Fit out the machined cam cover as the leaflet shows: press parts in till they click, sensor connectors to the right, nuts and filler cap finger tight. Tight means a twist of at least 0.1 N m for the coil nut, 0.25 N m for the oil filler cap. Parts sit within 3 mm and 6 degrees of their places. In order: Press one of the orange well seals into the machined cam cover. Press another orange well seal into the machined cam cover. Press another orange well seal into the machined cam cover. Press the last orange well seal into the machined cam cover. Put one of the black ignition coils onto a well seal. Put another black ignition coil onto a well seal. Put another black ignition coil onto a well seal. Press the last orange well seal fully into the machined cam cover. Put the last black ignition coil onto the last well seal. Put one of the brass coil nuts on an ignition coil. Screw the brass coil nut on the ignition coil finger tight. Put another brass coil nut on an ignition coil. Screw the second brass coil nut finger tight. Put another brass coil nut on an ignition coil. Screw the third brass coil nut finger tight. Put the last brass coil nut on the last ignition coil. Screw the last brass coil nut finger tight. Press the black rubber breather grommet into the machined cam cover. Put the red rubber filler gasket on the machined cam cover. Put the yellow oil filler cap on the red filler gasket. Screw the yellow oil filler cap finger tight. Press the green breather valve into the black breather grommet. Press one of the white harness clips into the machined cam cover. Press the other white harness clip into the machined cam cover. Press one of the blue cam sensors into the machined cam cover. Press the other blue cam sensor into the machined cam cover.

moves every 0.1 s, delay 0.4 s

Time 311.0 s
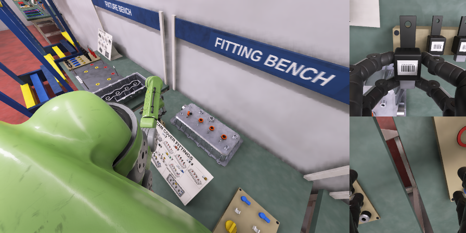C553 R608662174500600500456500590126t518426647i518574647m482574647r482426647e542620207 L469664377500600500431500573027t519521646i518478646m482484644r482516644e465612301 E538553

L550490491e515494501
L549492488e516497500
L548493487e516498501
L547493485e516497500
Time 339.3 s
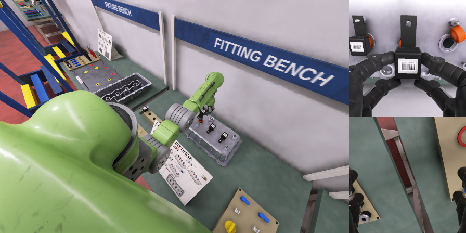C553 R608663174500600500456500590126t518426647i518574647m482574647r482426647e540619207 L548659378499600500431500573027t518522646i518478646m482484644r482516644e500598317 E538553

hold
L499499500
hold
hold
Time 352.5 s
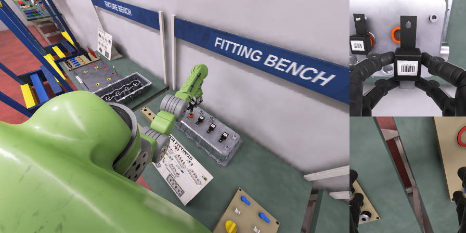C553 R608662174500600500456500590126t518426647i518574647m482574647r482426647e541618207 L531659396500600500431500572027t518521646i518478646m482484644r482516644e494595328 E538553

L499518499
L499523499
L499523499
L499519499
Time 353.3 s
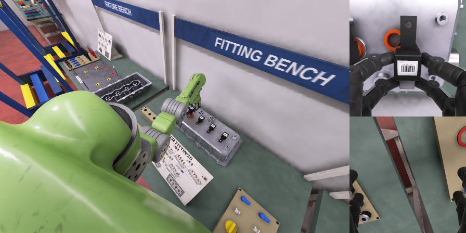C553 R608662174500600500456500590126t518426647i518574647m482574647r482426647e541618207 L531674396500600499431500572027t518521646i518478646m482484644r482516644e495601329 E538553

L499507498
hold
Lt500475489m500525488
hold
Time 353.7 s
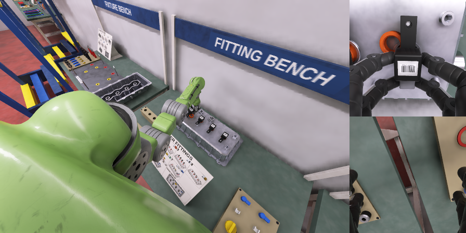C553 R608662174500600500456500590126t518426647i518574647m482574647r482426647e541618207 L531679396500600500431500572027t518521646i518478645m482484644r482516644e495603329 E538553

hold
L499497497
L499489497
L500482499
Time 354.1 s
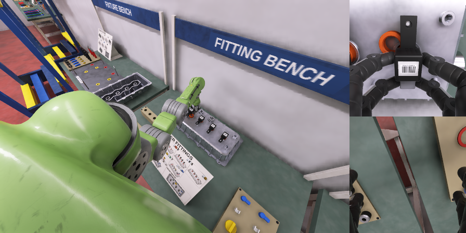C553 R608662175500600500456500590126t518426647i518574647m482574647r482426647e541618208 L531679397500600500430500572027t518522646i518478645m482484644r482516645e495603330 E538553

L500477499
L499477498
L498477498
L499478499
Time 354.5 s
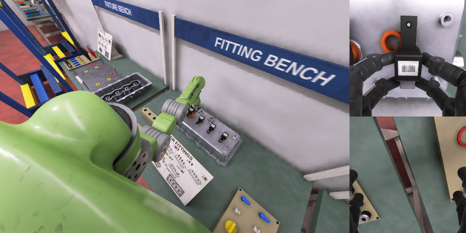C553 R608662174500600500456500590126t518426647i518574647m482574647r482426647e541618207 L531676396500600500430500572027t518522646i518478645m482484644r482516644e495602329 E538553

L499478500
L500479499
L500482499
L499489499
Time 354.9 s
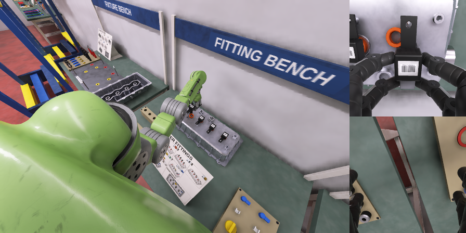C553 R608662174500600500456500590126t518426647i518574647m482574647r482426647e541618207 L531667396500600500431500572027t518522646i518478645m482484644r482516644e494599328 E538553

hold
hold
hold
L499505498500501500500
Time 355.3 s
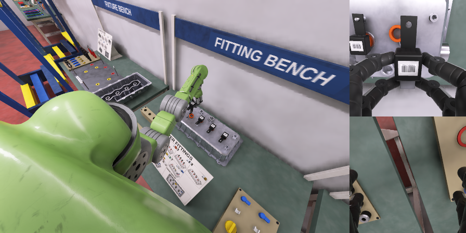C553 R608662174500600500456500590126t518426647i518574647m482574647r482426647e541618207 L531659396500600500431500572027t518522646i518478645m482484644r482516644e494595328 E538553

L500510498
L500513498
L500513499
L499518498
L499522499
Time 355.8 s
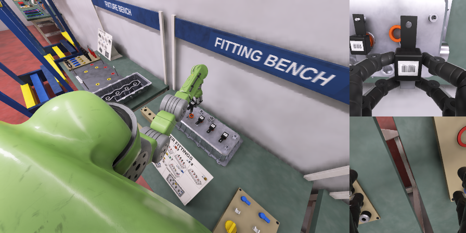C553 R608662174500600500456500590126t518426647i518574647m482574647r482426647e541618207 L531660396500600500431500572027t518522646i518478645m482484644r482516644e494595328 E538553

L499523499
L499520499
L499516499
L499512499
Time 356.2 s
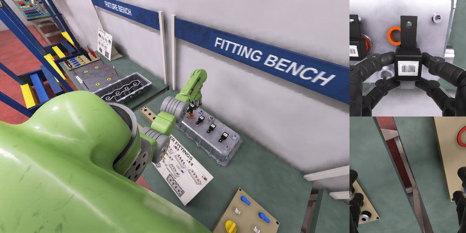C553 R608662174500600500456500590126t518426647i518574647m482574647r482426647e541618207 L531667396500600500431500573027t518522646i518478645m482484644r482516644e494598328 E538553

L499509499
L499508499
L499506497
hold
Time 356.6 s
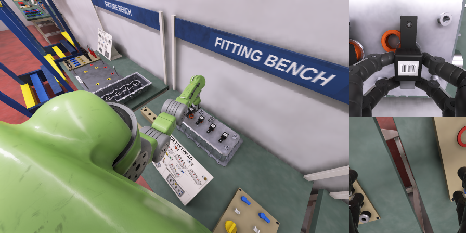C553 R608662174500600500456500590126t518426647i518574647m482574647r482426647e541618207 L531677396500600499431500573027t518522646i518478645m482484644r482516644e495602328 E538553

L499506497
hold
hold
L499498497
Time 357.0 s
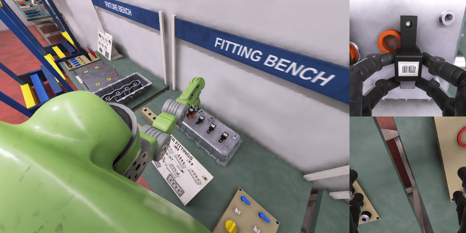C553 R608662174500600500456500590126t518426647i518574647m482574647r482426647e541618207 L531679396500600500431500572027t518522646i518479645m482484644r482516645e495603330 E538553

L499490497
L499482498
L500477499
L500476498
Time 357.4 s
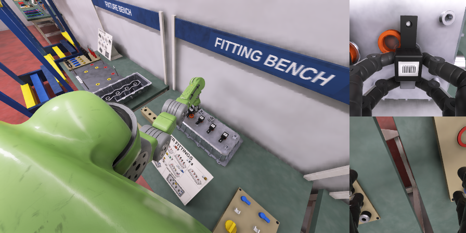C553 R608662174500600500456500590126t518426647i518574647m482574647r482426647e541618207 L531679396500600500431500572027t518522646i518479645m482484644r482516645e495603330 E538553

L499477498
L499478499
L499478500t500474488m500525489
L499479500
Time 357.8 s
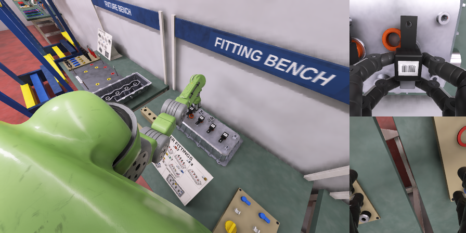C553 R608662174500600500456500590126t518426647i518574647m482574647r482426647e540618207 L531673395500600500431500573027t518522646i518478645m482484644r482516645e494601328 E538553

L499482499
L499489499
L499496498
hold
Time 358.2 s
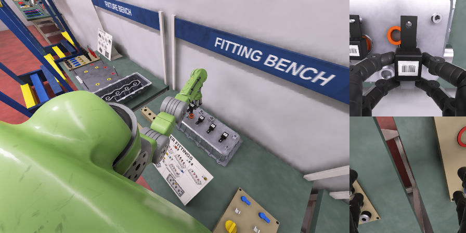C553 R608662174500600500456500590126t518426647i518574647m482574647r482426647e541618207 L531663396500600500431500573027t518522646i518478645m482484644r482516645e494597328 E538553

hold
L499505499
L499510499
L499512499
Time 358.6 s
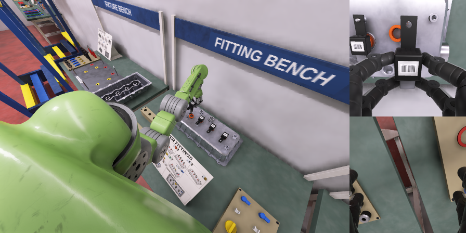C553 R608662174500600500456500590126t518426647i518574647m482574647r482426647e541618207 L531659396500600500431500573027t518522646i518478645m482484645r482516645e494594328 E538553

L499513499
L500518499
L500523498
L499523499
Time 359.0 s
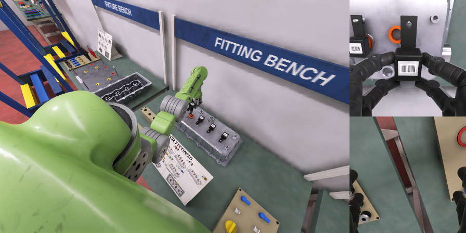C553 R608662174500600500456500590126t518426647i518574647m482574647r482426647e541618207 L531662396500600500431500573027t518522646i518478645m482484645r482516645e494596328 E538553

L499520499
L499515499
L500511499
L499509499
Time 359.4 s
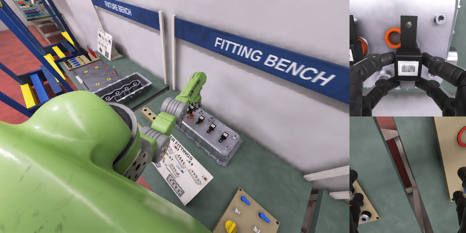C553 R608662174500600500456500590126t518426647i518574647m482574647r482426647e541618207 L531671395500600499431500573027t518522646i518478645m482484645r482516645e495599328 E538553

L499508499
L499506497
L499506497
hold
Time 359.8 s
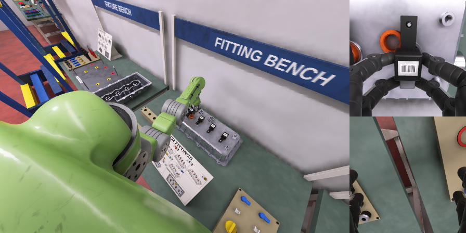C553 R608662174500600500456500590126t518426647i518574647m482574647r482426647e541618207 L531678396500600499431500573027t518522646i518478645m482484645r482516645e495602329 E538553

hold
L499498497
L499490497
L499482498
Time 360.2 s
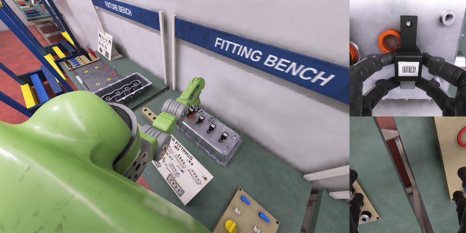C553 R608662174500600500456500590126t518426647i518574647m482574647r482426647e541618208 L531679397500600500431500573027t518522646i518479645m482484645r482516645e495602330 E538553

L499477499
L499476498
L499477498
L499478499
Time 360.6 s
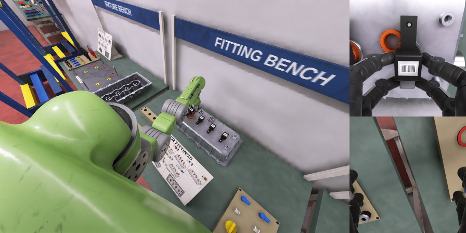C553 R608662174500600500456500590126t518426647i518574647m482574647r482426647e541618207 L531676395500600500431500573027t518522646i518478645m482484645r482516645e495602328 E538553

L500478500
L500479500
L499482499
L499489498
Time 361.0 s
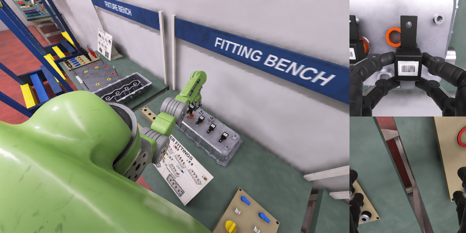C553 R608662174500600500456500590126t518426647i518574647m482574647r482426647e541618207 L531667396500600500431500573027t518522646i518478645m482484645r482516645e494599328 E538553

hold
hold
L499499499
L497499499
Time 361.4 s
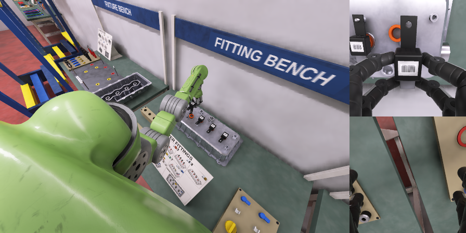C553 R608662174500600500456500590126t518426647i518574647m482574647r482426647e541618207 L531659396500600500431500573027t518522646i518478645m482484645r482516645e494595327 E538553

L487498501e494505499
Re500500500 L475496502e488512498
L461495504
L450494506
L445495506
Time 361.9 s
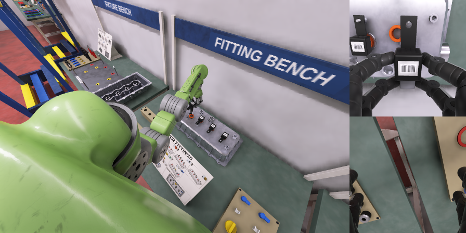C553 R608662174500600500456500590126t518426647i518574647m482574647r482426647e541618207 L531659396500600500431500573027t518522646i518478645m482484645r482516645e494594327 E538553

L445496506
L446498506
L446499506
L446500506
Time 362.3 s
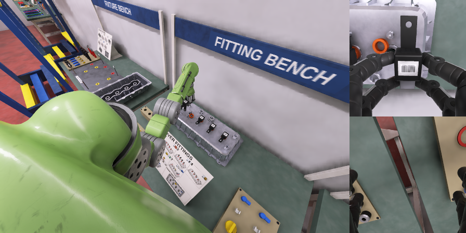C553 R608661174500600500456500590126t518426647i518574647m482574647r482426647e540617207 L515657398500600500431500573027t518522646i518478645m482484645r482516645e486598326 E538553

L446502505
L446504505
L446505506
L446506506
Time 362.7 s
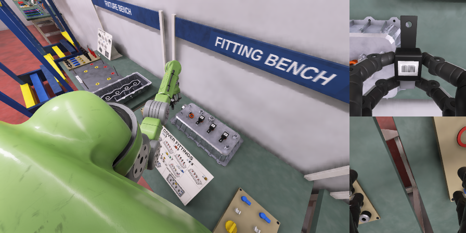C553 R608661174500600500456500590126t518426647i518574647m482574647r482426647e541617207 L491656402500600500431500573027t518522646i518478645m482484645r482516645e475599326 E538553

L446507506501501501500
L447508506
L451508505
L461507503
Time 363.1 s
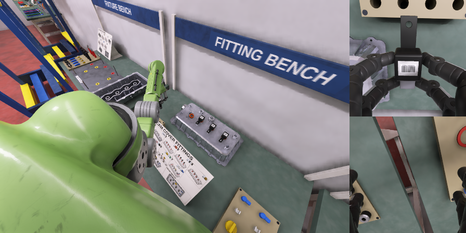C553 R608661174500600500456500590126t518426647i518574647m482574647r482426647e541617207 L467658405500600499431501573027t518522646i518478645m482484645r482516645e465601328 E538553

L472504502
L487501501
L497499499
hold
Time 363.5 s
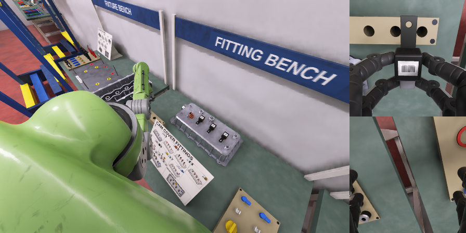C553 R608661174500600500456500590126t518426647i518574647m482574647r482426647e541617207 L444663408500600500432500573027t518522646i518478645m482484645r482516645e455602332 E538553

hold
hold
hold
hold
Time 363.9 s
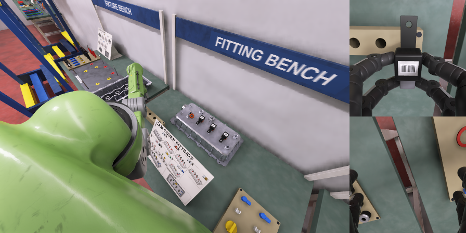C553 R608661174500600500456500590126t518426647i518574647m482574647r482426647e542617207 L437664409500600500432500573027t518522646i518478645m482484645r482516645e451601333 E538553

L501497498
hold
hold
hold
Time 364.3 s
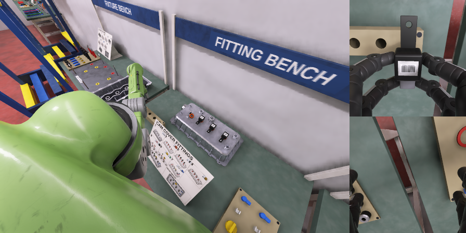C553 R608661174500600500456500590126t518426647i518574647m482574647r482426647e541617207 L437664409500600500432500573027t518522646i518478645m482484645r482516645e451602333 E538553

hold
L500505499
L501512498e500500501
L501515498
L500515498
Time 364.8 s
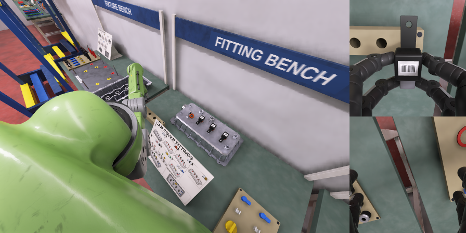C553 R608661174500600500456500590126t518426647i518574647m482574647r482426647e541617207 L437664409500600500432500573027t518522646i518478645m482484645r482516645e451602333 E538553

L500520498
L500526498
L501525498
L501521499
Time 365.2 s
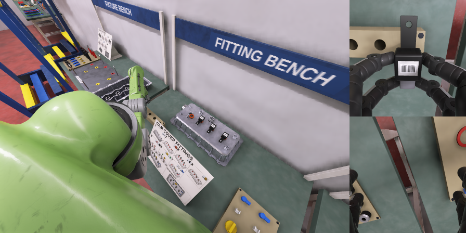C553 R608662174500600500456500590126t518426647i518574647m482574647r482426647e541617207 L437670409500600500432500573027t518522646i518478645m482484645r482516645e451603333 E538553

L500516499
L500511498
L501505498
hold
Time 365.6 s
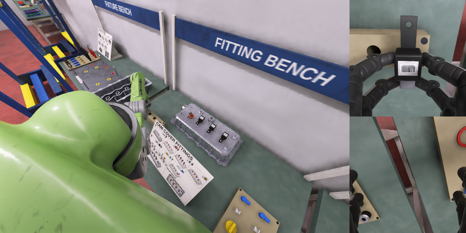C553 R608662174500600500456500590126t518426647i518574647m482574647r482426647e541617207 L437680409500600500432500573027t518522646i518478645m482484645r482516645e451607334 E538553

hold
hold
Lt500480491i500527488m500519492r500479491
Lt500493498i500510497m500507498r500493498
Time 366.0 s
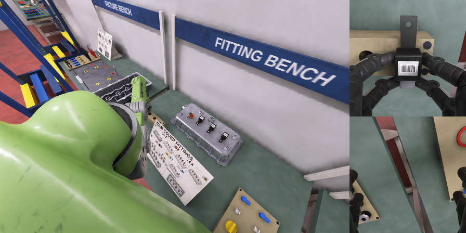C553 R608662174500600500456500590126t518426647i518574647m482574647r482426647e541617207 L437686409500600500432500573027t518522646i518478645m482484645r482516645e451608334 E538553

Lt500501500i500500501m500499500r500501500
Lt500501500i500499500m500499500r500501500
Lt500502500i500499500m500499500r500501500
Lt500502500i500499500m500498500r500502500
Lt500505500i500495500m500492500r500507500
Lt500506500i500492500m500489501r500511501
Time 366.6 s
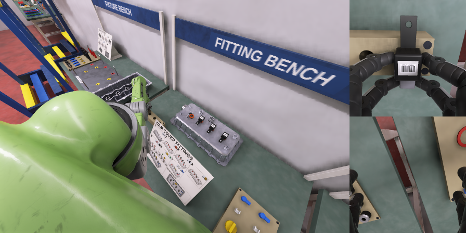C553 R608662174500600500456500590126t518426647i518574647m482574647r482426647e541617207 L437686409500600500432499573030t518523646i518477646m482483645r482517645e451608335 E538553

Lt500504500i500494500
Li500498500m500494501
hold
hold
L500489499t500496500i500504500m500504500r500497500
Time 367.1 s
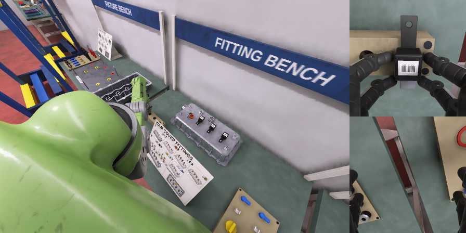C553 R608662174500600500456500590126t518426647i518574647m482574647r482426647e541617207 L437686409500600500432500573041t518529646i518472646m482476646r482524645e451608335 E538553

L504479498500501500500m500504500
L517478494500504500500t500500501i500501500m500501500r500499500
L531482490500507500500t500494499i500510498m500510498r500490498
L542486489500509499500t500499500i500501500m500501500r500499500
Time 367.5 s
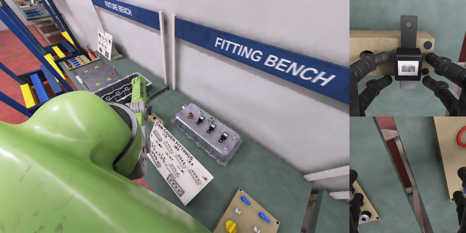C553 R608662174500600500456500590126t518426647i518574647m482574647r482426647e541617207 L437686409500600500432500573044t518530646i518470646m482470646r482529646e451608335 E538553

L549489487499511499500t500495499i500506499m500507499r500494499
L552491487499512500500t500502501i500497501m500496501r500504501
L552492487499512500500r500503501
L552492486499512500500i500497501
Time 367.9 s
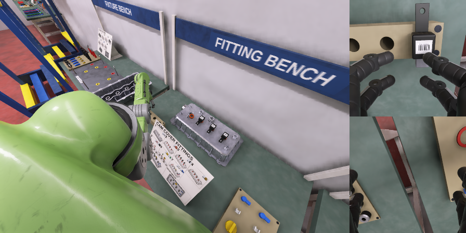C553 R608662174500600500456501590126t518426647i518574647m482574647r482426647e541617207 L447677407499600501437499578033t518525646i518476645m482477646r482523645e455608331 E538553

L552493486500512499500
L552495486500512499500
L551497486499512500500
L552498487499512500500
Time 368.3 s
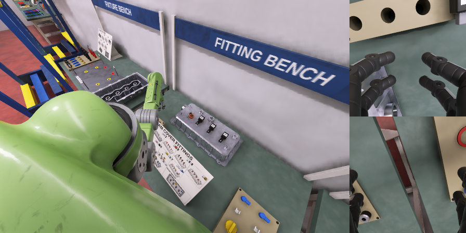C553 R608662174500600500456500590126t518426647i518574647m482574647r482426647e541617207 L469674401499600500452499588035t518526647i518475646m482475646r482525646e464610325 E538553

L552499487499512499500
L551501487500511499500
L551502487500511499500
L550503487500512499500
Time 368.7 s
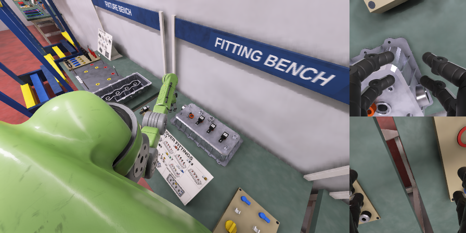C553 R608662174500600500456500590126t518426647i518574647m482574647r482426647e541617207 L492672395499600500469499595036t518526647i518474646m482474646r482526646e474611320 E538553

L546503488500511499500
L537503490500508499500
L526501493500506499500
L513500496
